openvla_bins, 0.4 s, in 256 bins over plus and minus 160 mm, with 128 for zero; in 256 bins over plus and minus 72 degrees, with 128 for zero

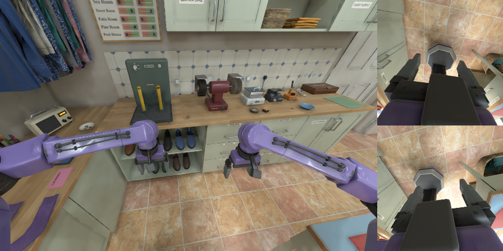R 207 198 526, 0 80 60, 99 -7 10, 94. L -144 188 540, 0 80 60, 99 -7 10, 94. Base. Head -2 37. Camera 1460, 0 -80 -60

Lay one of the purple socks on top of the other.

127 127 128 128 128 128 255 127 128 128 128 128 128 255 148 129 136 128 128
